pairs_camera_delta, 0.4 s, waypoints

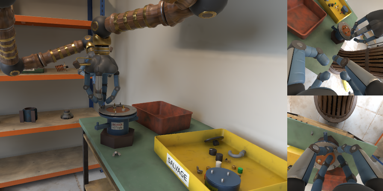R -169 15 915, -4 98 22, 1 -22 98, 28, tips 0 -23 179, 23 0 178, 0 24 179, -23 0 179. L -221 -81 1148, 33 79 -52, 32 -61 -73, 14, tips 0 0 178, 34 0 132, 0 -34 132, -34 0 132. Base. Camera 401, 4 -97 -22

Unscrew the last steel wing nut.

R: position x=+0 y=+1 z=+0 rotation rx=-1.8 ry=+44.5 rz=+9.9 grip=+1 thumb thumb_x=+0 thumb_y=+0 thumb_z=+0 index index_x=+0 index_y=+0 index_z=+0 middle middle_x=+0 middle_y=+0 middle_z=+0 ring ring_x=+0 ring_y=+0 ring_z=+0 | L: position x=+0 y=+0 z=+0 grip=-1 thumb thumb_x=+0 thumb_y=-1 thumb_z=+0 index index_x=+0 index_y=+0 index_z=+0 middle middle_x=+0 middle_y=+0 middle_z=+0 ring ring_x=+0 ring_y=+0 ring_z=+0 | base forward=+0 left=+0 turn_left=+0.0
